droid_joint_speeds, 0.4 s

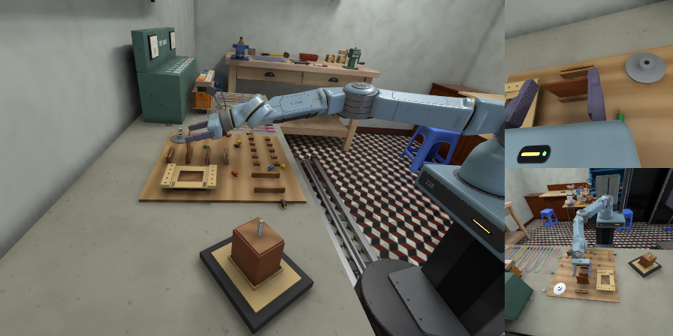R joints 37 92 79 50 47 -15 60, 912 -170 92, 95 3 -30, 3 -100 0, 72. Torso joints 505. Base. Camera 811 526 377, -11 -85 -51, -99 7 9

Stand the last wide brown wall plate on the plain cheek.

[0.00, 0.01, 0.03, 0.01, -0.03, -0.02, 0.01, 0.00, 0.000, 0.000, 0.000, 0.000]
